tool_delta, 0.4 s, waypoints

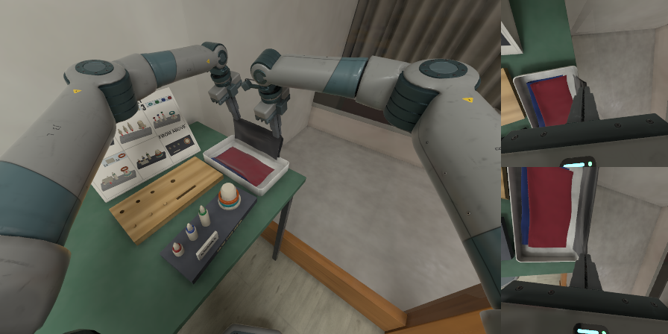R 100 393 604, 22 94 26, 61 -34 71, 2. L -60 393 739, 22 94 26, 62 -34 71, 2. Base. Head 7 43. Camera 567, 0 68 73, 100 0 0

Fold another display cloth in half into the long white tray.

R500491527500500500501 L500490526500500500501 B500500500
